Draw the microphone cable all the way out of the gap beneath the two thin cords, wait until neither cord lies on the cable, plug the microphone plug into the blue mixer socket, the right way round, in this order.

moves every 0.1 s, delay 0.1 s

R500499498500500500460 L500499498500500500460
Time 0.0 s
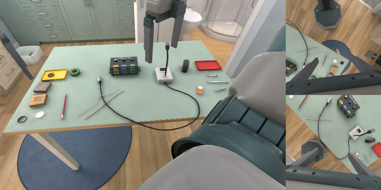C548 R519572360500600500571500570128e600495338 L402575319500600500428500430128e369521242

R498501498500500500460 L502502500500498499460
R495504498500500500460 L504506502500496498460
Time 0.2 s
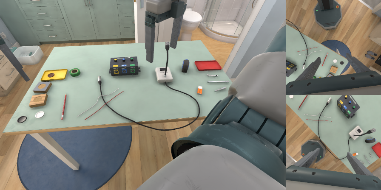C548 R519572360500600500571500570102e600495338 L402575319500600500428500430092e369521242

R488512498500500500460 L509515506500491496467
R479520498500500500460 L513523510500486493500
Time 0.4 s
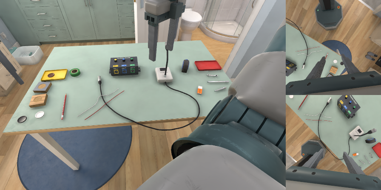C548 R518573360500600500571500570068e599495338 L403576320501600500430501428055e369521242

R471528498500500500474 L517530513499481491500
R466532497 L519534515499479490500
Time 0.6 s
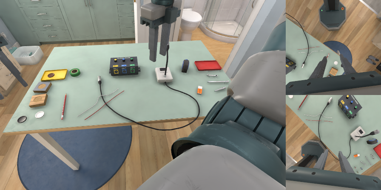C548 R514577360500600500571500570030e596494340 L405581322505600500437503422055e369524244

R463535497 L520535515499478489500
R463536496500499501500 L520535516500478489500
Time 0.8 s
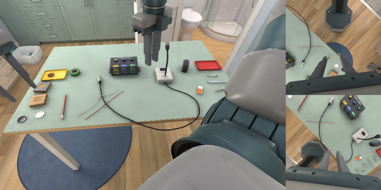C548 R508583360501600500572500570027e590491343 L408587325511599500448506415055e369528246

R462536497 L520534516500478489500
R463536496 L520534516499479490500
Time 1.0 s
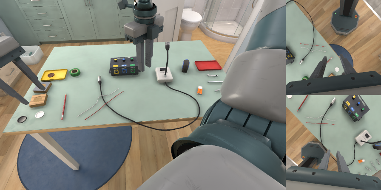C548 R502589360501600499571500570027e581490347 L412593328518598501460508409055e369533247

R462536497 L521534516499479490500
R462537497e450513525 L520534517500478489500
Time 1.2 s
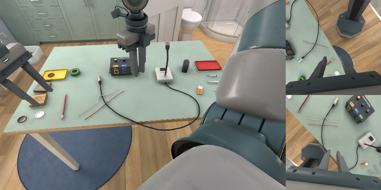C548 R496596359501600499571500570027e573489350 L415599331523597503472509404055e369538249

R462537497501499501500e452521526 L520535517500478489500
R462536497e457530528 L519534517500478489500e501528504
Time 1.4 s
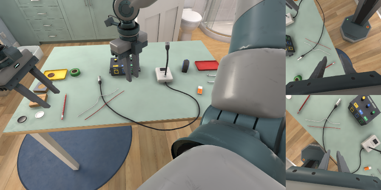C548 R489602359501600499571500571027e564490354 L419605334529596506486510402055e369543250

R462536497e456529525 L520534518499478490500
R462536497 L520533518500478490500
